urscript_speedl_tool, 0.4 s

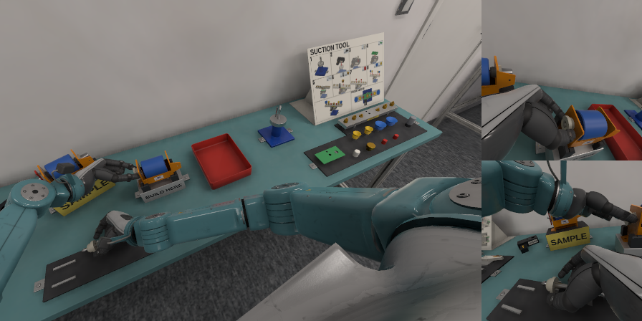R -366 551 214, -70 61 -37, -44 5 90, 21, tips 15 22 125, 15 71 125, 6 43 75. L -307 480 391, 82 49 30, 44 -19 -88, 13, tips 16 -27 124, 15 -66 125, 6 -45 62. Base. Head -33 48. Camera 585, 0 74 67, 100 0 0

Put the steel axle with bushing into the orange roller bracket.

speedl(in_tool([-0.024, 0.003, -0.043, 0.21, -0.38, 0.35]), a=5) # right
rq_move(200) # right
set_thumb([0.000, 0.000, 0.000]) # right
set_index([0.000, 0.000, 0.000]) # right
set_middle([0.000, 0.000, 0.000]) # right
speedl(in_tool([0.000, 0.000, 0.000, 0.00, 0.00, 0.00]), a=5) # left
rq_move(255) # left
set_thumb([0.000, 0.000, 0.000]) # left
set_index([0.000, 0.000, 0.000]) # left
set_middle([0.000, 0.000, 0.000]) # left
set_base([0.000, 0.000, 0.000])
set_head([0.00, 0.00])
